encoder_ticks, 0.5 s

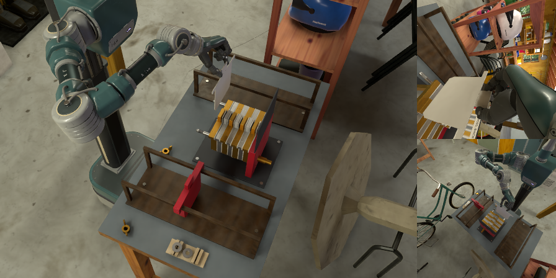R joints 100 43 -84 122 83 -50 -23, 480 44 1176, 57 10 -82, -13 99 3, 23, tips 15 20 124, 15 72 125, 7 44 70, -10 41 62, -22 40 57. Torso joints 752. Base. Camera 878 -735 2048, -28 49 -82, 86 50 0
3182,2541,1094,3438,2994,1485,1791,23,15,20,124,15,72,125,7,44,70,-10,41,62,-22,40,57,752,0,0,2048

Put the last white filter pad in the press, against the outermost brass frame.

3102,2636,1069,3524,2921,1523,1782,8,15,23,124,15,69,125,6,44,71,-10,41,62,-21,40,57,752,0,0,2048
